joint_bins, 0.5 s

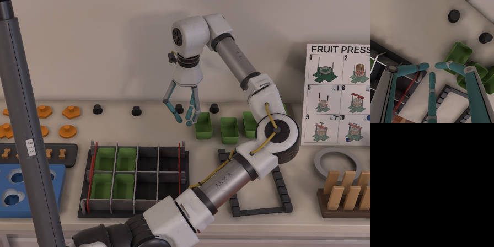R joints 10 114 33 88 -66 106 -62, 546 -446 924, -1 1 -100, -29 -96 0, 16, tips 0 -14 199, 12 7 200, -12 7 199. Torso joints 69. Base. Camera -563 -7 1980, 69 -27 -67, -34 -94 3

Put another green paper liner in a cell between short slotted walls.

125 125 114 107 122 119 99 23 128 128 128 128 128 128 128 128 128 128 128 128 128
